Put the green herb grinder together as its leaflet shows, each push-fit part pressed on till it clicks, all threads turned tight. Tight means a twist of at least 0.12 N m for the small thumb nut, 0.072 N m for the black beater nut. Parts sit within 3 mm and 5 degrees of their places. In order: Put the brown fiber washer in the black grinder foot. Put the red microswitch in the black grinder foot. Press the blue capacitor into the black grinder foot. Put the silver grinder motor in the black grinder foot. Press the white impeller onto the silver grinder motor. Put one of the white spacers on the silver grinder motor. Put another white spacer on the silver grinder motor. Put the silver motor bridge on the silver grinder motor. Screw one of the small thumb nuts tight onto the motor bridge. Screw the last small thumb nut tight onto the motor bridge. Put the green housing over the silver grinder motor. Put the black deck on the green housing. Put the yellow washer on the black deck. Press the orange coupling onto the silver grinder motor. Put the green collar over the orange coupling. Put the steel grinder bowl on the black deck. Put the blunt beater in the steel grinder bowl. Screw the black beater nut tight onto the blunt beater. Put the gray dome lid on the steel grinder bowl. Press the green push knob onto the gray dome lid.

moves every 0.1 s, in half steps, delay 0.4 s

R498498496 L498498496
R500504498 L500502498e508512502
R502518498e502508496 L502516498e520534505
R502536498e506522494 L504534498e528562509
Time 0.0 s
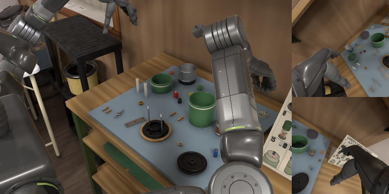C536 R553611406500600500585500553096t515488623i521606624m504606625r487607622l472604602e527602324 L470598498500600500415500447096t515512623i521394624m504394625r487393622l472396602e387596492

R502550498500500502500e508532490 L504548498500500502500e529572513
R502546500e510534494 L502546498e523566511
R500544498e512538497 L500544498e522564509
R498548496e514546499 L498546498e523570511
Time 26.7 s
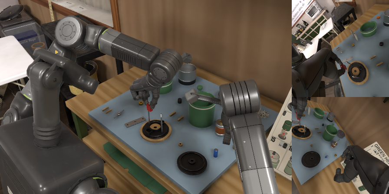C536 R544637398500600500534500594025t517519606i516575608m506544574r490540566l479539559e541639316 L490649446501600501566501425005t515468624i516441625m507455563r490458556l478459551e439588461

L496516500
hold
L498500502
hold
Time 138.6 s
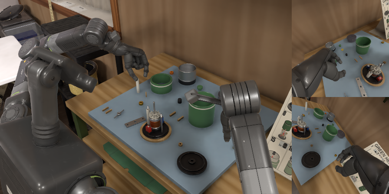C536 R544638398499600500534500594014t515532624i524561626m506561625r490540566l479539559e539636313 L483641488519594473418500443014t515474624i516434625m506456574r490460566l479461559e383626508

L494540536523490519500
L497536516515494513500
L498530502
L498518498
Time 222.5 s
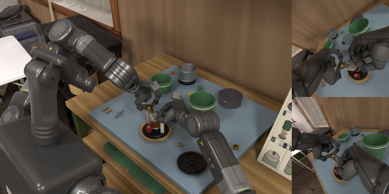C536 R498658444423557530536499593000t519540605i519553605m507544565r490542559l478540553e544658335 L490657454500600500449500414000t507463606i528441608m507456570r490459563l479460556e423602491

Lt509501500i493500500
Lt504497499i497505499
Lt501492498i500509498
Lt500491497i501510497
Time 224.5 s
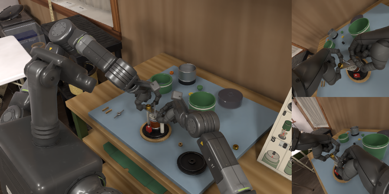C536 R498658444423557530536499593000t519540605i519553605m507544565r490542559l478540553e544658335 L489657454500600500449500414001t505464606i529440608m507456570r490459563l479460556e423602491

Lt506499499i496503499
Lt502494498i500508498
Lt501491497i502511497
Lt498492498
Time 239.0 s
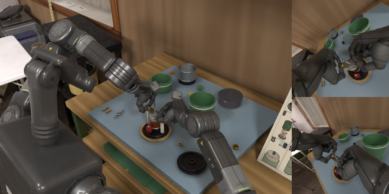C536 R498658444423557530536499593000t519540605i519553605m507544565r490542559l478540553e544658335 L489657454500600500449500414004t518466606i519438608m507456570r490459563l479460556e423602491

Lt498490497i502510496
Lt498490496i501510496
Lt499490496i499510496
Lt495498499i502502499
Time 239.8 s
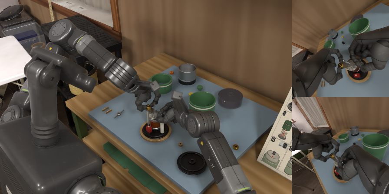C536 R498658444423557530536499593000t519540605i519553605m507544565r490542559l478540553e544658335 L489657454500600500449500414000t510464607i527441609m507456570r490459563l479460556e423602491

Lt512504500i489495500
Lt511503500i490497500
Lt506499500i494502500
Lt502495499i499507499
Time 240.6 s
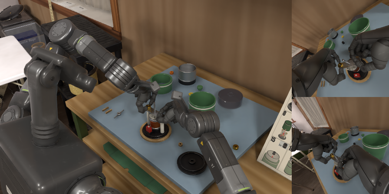C536 R498658444423557530536499593000t519540605i519553605m507544565r490542559l478540553e544658335 L489657454500600500449500414009t518469606i518435608m507456570r490459563l479460556e423603491

Lt497492497i502509496
Lt496491496i503509496
Lt496491496i504510496
Lt496490496
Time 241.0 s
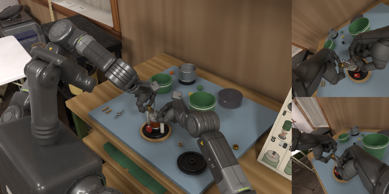C536 R498658444423557530536499593000t519540605i519553605m507544565r490542559l478540553e544658335 L489657454500600500449500414004t518466606i518438608m507456570r490459563l479460556e423602491

Lt497490497i501510496
Lt498489497i499510496
Lt500491497i499508496
Lt497495498i500505498
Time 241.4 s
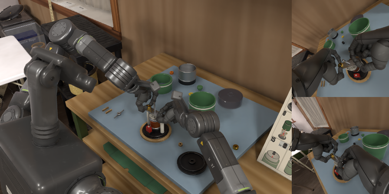C536 R498658444423557530536499593000t519540605i519553605m507544565r490542559l478540553e544658335 L489657454500600500449500414003t514465606i523439608m507456570r490459563l479460556e423602491

Lt494500499i502500499
L498502502t493502499i503497499
Lt498504500i501496500
Lt505504500i496495500
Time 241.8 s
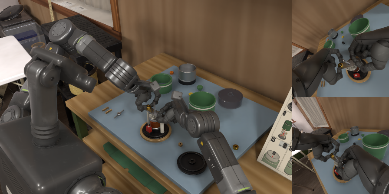C536 R498658444423557530536499593000t519540605i519553605m507544565r490542559l478540553e544658335 L489657454500600500449500414000t511464607i527441609m507456570r490459563l479460556e423602491

Lt510504500i491495500
Lt511503500i490496500
Lt499500500i501500500
Lt502503501i499500500m500501504r500500502l500501501
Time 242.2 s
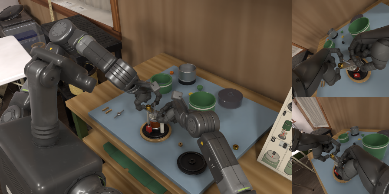C536 R498658444423557530536499593000t519540605i519553605m507544565r490542559l478540553e544658335 L489657454500600500449500414004t505466606i529438608m507456570r490459563l479460556e423603491

Lt503504501i497500500m500501505l500501503
Ri499502503m500500501 Lt505501500i495501500r500501502l500501503
Rr500500501 L500498500t502497499i497502499m500500501
Rt498500500m499500502l501500501 Lt500499500i499501500
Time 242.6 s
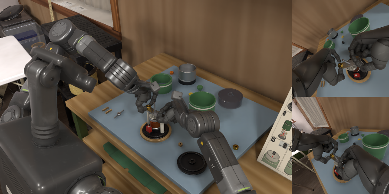C536 R498658444423557530536499593000t519540605i519553605m507544565r490542559l478540553e544658335 L489657454500600500449500414008t513468606i523434608m507456570r490459563l479460556e423603491

Rt498499500r500499502 Lt500499499i500502499
Ri499503503m500500502r500499502l501500502 L500498500t500501500i500501500
Rt498499501m500500503r500499502 Lt500499499i500502499
Rl500499502 Lt500501501i500500501
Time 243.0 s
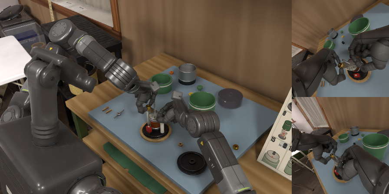C536 R498658444423557530536499593000t519540605i519553605m507544566r490542559l478540553e544658335 L489657454500600500449500414009t517470606i518435608m507457574r490460566l479461559e423603491

Rr500500501
Lt500497501i500504501
Rm500500501r500500501 Lt500495500i500505500
Li501506500
Lt501495497i501507496m500500499l500500499
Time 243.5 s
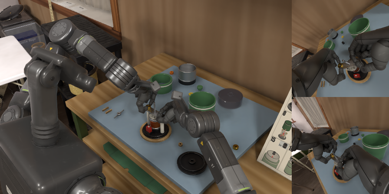C536 R498657444423557530536499593000t519540605i519553605m506543570r490541562l479540556e544658335 L490657454500600500449500414008t517469606i518437608m507457574r490460566l479461560e423603491

Rm500500501r500500501 Lt502486492i503514491m500500497r500500497l500500498
Rl500500501 Lt503479487i505520485m500500497l501500497
L498498498500506500500m500500497r500500497
Rt498498501m500500502 L498498500500524500500t502484491i504516489m500500497r500500497l501499497
L500498500500542500500t501489494i503513492m500500497r500500497e467512524
L500498500500550500500t500491495i502511493m500500497r500500497l500500498
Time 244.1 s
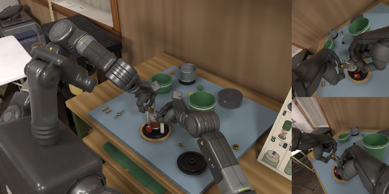C536 R498657444423557530536499593000t519540605i519553605m506543570r490541563l478539557e544658335 L490657454500600500449500414004t518467606i518439609m507457571r490460563l479461557e423603491

L500498498500544498500m500500497r500500497l500500498
L502498498498534498500t499488494i503513492m500500497l500500498
L500498498500522500500t499486492i503515490m500500497r500499498l500499498
L500498498500518500500t500483490i504517488m500499498
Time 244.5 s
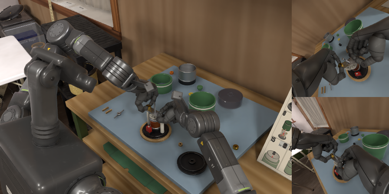C536 R498657444423557530536499593000t519540605i519553605m506543571r490541564l478539558e544659334 L490657455499600500430500428004t519467606i518439609m507457568r490460560l479460554e418605495

L500500498500518500500t500481489i502519487m500499498l500499499
L500500500500518500500t500479487i500520486m500499499r499499499l500499499
L498500504500520500500t502479487i504521485m500499499
L498500504500532500500r500499499
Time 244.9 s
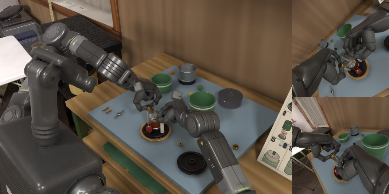C536 R498657444423557530536499593000t519540605i519553606m506543571r490541564l478539558e544659334 L490657455500600500418500443004t519467606i522440608m507456564r491460557l479459552e415608498

L498500504500544500500r500498499
L498500502500548500500e469530523
L500500502500548500500
L500500500500550500500
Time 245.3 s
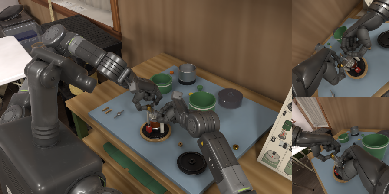C536 R498657444423557530536498593000t519540605i519553606m506543571r490541564l478539558e544659335 L490657454500600500411500454005t519467607i518439608m507455563r490459557l478458551e413610500

L500500500500542498500
L500500500500524498500
hold
Lt495481487
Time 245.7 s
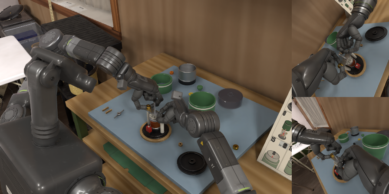C536 R498657444423557530536499593000t519539605i519553606m506543571r490541564l478539558e544658334 L490657455499600500401499486004t523466606i518439608m507455563r490457556l478458551e408616504

hold
Lt496483489i504518487
Lt498493496i502508495
Lt500501500i500500501
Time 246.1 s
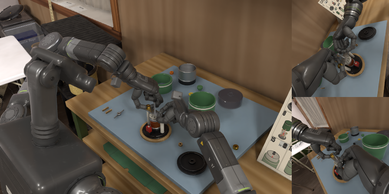C536 R498657444423557530536499593000t519539605i519553606m506543571r490541564l478539558e544658334 L490657455500600500400500501003t524465606i518440608m507455563r490457556l478458551e406620505

Li500499500
Lt500502500i499498500
Lt500503501i500497500
Lt499505500i499496500
hold
Lt498502500m500501504r500501502l500501502
Lt496501500i500499499m500502507r500502506l501503503
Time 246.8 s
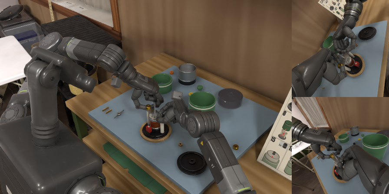C536 R498657444423557530536499593000t519539605i519553606m506543571r490541564l478539558e544658334 L490657455500600500400500501006t524467606i518438608m507455563r490457556l478458551e406620505

L500498500500498500500t496500500i500500499m500502507r500501505l500502505
L498498500500470502500t496500500m500500506r500501503l500501503e506474490
L496498498500432502500m500499505r500500502l500500502
L498498496500408500500r500500502l501500502
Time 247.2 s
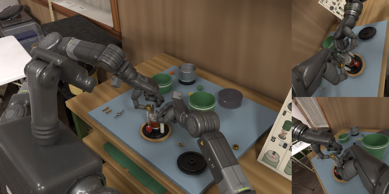C536 R498657444423557530536499593000t519539605i519553606m506543571r490541564l478539558e544658334 L490657455500600500400500501011t523471606i517434609m507456565r490458557l478459552e406620505

R498514498 L498498498500402498500r500500502
L498498498500400500500r500500502l500500502e565438445
L498498498502404500500r500500502l500500502
L498498498502430500500
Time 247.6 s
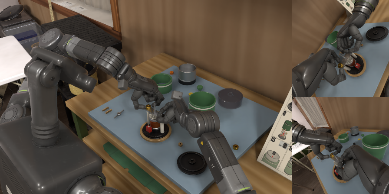C536 R498657444423557530536499593000t519539605i519553606m506543571r490541564l478539558e544658334 L490657455499600500404499472011t518471606i517434608m507456573r490459562l478461556e408615503

Lr500501501
Lr500501501
hold
L498498500500500500500
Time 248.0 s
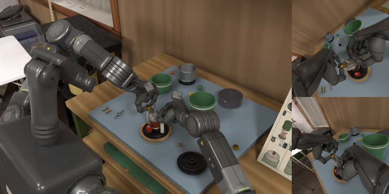C536 R498657444423557530536499593000t519539605i519553606m506543571r490541564l478539558e544658334 L490657454500600500442500418011t518471606i517434608m507456574r490459565l478461559e420604493

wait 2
Lt500498500i500502500
Lt500495500i501505500
hold
Li501505500
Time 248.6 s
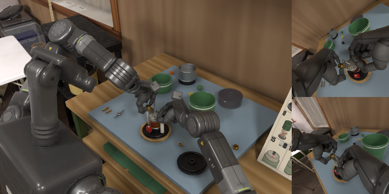C536 R498657444423557530536499593000t519539605i519553606m506543571r490541564l478539558e544658334 L490657454500600500448500414011t518471606i517434608m507456574r490460566l479461559e423602491

Lt500501499i500502499
Lt501492495i502510494m500500498r500500498l500500499
Lt502483490i503517489m500500497r500500497l501500497
Lt502480489i504520487m500500497r500500497
L500498498500502500500t502483490i503518488m500500497r500500497l501499497
Ri499503502 L500498498500516500500t501481489i503520487m500500497r500500497
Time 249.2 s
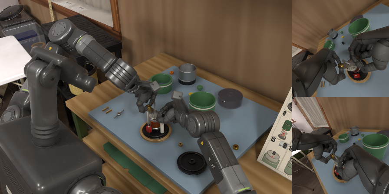C536 R498657444423557530536499593000t519539605i519553606m506543571r490541564l478539558e544658334 L490657454500600500448500414006t518468606i518439608m507456574r490460566l479461559e423602491

L500500500500534500500t501485492i503517490m500500497r500500497l500500498
Rl501500500 L498500500500546500500t501488494i503514492m500500497r500500497l500500498
Rt499500501i500502502 L500500500500550500500t500490495i503512493m500500497l500499498
Rt499501500i500501501m500501500r500500499 L502500498500552500500t499488494i502514492m500500497r500499497l500499498
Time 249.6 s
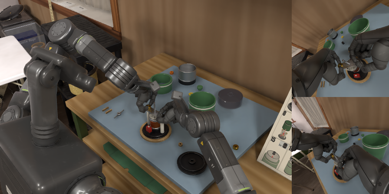C536 R498657444423557530536499593000t519539605i519553606m506543571r490541564l478539558e544658334 L490657454500600500445500416005t518467606i518438608m507456569r490460561l479460555e422603491

Rm500501498l500501499 L502500498500550500500t499486493i502516491m500500497l500499498e465524526
Rr500500498l500501498 L500500500500550500500t499486492
Rm500500498 L500500500500550500500m500499498r499499499l500499499
Rt498502500i499500501m500500498r500501498l500500498 L500500500500540500500t498483490i503518488
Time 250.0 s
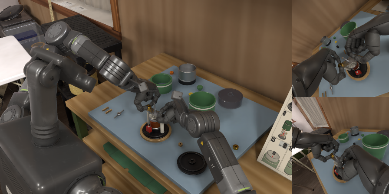C536 R498658444423557530536499593000t519539605i520554606m506543571r490541564l479539558e544658334 L490657455500600500421500438004t520466606i518439608m507456565r490460558l479460553e416608497

Rm500500497r500500497l500500498 L500500500500528498500t498481489i503520487r500498499
Ri500499501m500500497r500500497l500501498 L498500500498520500500t498479487i504521485
Ri500500501m500500497r500501497l500501498 L498500502500518500500
L500500502500516500500
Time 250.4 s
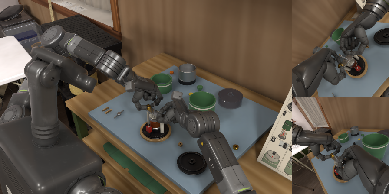C536 R498658444423557530536499593000t520540605i520553605m506544569r490541562l479540556e544659334 L490657455500600500407500464005t522467606i519439608m507455563r490459556l478459551e411611501

Rt498500500i499501501m500501500r500501500 L500500500500516500500
Ri499501502m500500502r500500501l501499501 L500500500500516500500
Rt498499501m500500503r500499502l501499502 L500500500500516498500
Rm500499503r500499503 L500500500500516498500
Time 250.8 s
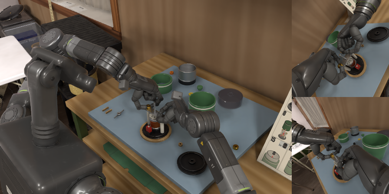C536 R498658444423557530536499593000t520540605i520553605m507544565r490542558l478541553e544659334 L490657455500600500402500478004t522466606i518439608m507455562r490457556l478458551e408615503

L500500500500518500500
Rl500500501 L500500500500518500500t495481488i505522484
Ri499502502m500500501 L500500500500516500500e494508504
Rr499500501l500500501 L500500500500510500500
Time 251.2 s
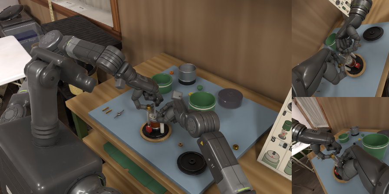C536 R498657444423557530536499593000t519540605i519553605m507544567r490541560l479540554e544659334 L490657455500600500401500489004t524466606i518439608m507455562r490457556l478458551e407617504

Rm500500502l500500501 L498500500500506500500
Rt498499501r500500501l500499501
Rr500500501l501499501 Lt494481487
Rm500500501r500500501
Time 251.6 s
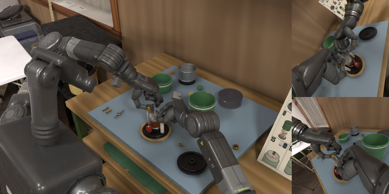C536 R498657444423557530536499593000t519540605i519553605m507543569r490541561l479540555e544659335 L490657455500600500400500501003t524466606i518440608m507455562r490457556l478458551e406619505

Rr500500501l500500501 Lt497488493i503514491
Ri499503502m500500502l500500501 Lt499498499i500503499
Lt500501500i500499500
Rr500500501 Lt500502500i500498500
Ri499502502 Lt500503500i500498500
L500500500t500504500i500498500
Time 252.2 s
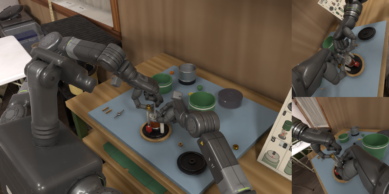C536 R498657444423557530536499593000t519540605i519553605m507543571r490541563l479539557e544659335 L490657454500600500400500502003t524465606i518440608m507455562r490457556l478458551e406619505

Rm499501501 Lt500505501i499496500
Rr500500499 Lt499503500m500500501
Lt497501500m500501505r500503503l500501501
Lt495500500m500501506r500502506l500502505
L498498500500488500500i500500499m500500506r500501505l500501504
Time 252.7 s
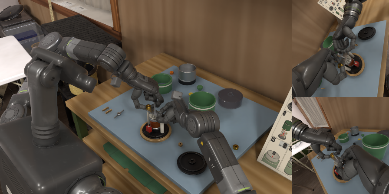C536 R498657444423557530536499593000t519540605i519554605m507543571r490541564l479539558e544659334 L490657455500600500400500502008t524468606i518437608m507455562r490457556l478458551e405620505

L498498500500462500500t497501500m500500506r500500503l500501502
L498498498500438500500m500501505r500500502l501502503e523454477
L498498498500428500500r500500502
L496498498500426500500t499500500r500500502
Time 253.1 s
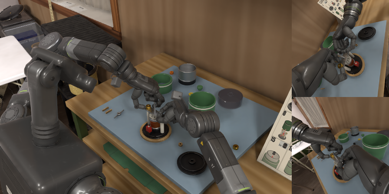C536 R498657444423557530536499593000t519540605i519554605m506544571r490541563l479539558e544658334 L490657455500600500400500501011t520471606i517434608m507456568r490460560l478460554e406619505

L498500498500426500500m499500501r500500502l500500501
L498498498500424500500r500500502l500499501e552456456
L498498498500426500500r500500502
L498498498500436500500i500501500l500499501
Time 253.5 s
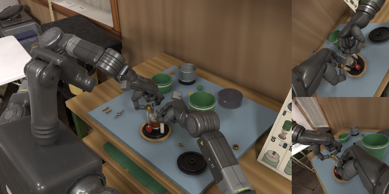C536 R498657444423557530536499593000t519540605i519554605m506544571r490541563l479539558e544658334 L490657455500600500408500460012t518472606i517434608m507457573r491459563l479462557e412610500

L500498498500462500500
hold
hold
hold
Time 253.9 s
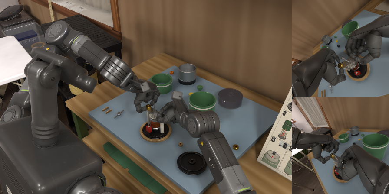C536 R498657444423557530536499593000t519540605i519554605m506544571r490541563l479539558e545659335 L490657454500600499435500424012t517472606i517434608m506457574r491460565l479461558e419604494

L498498500
hold
hold
Lt500496500i500504500
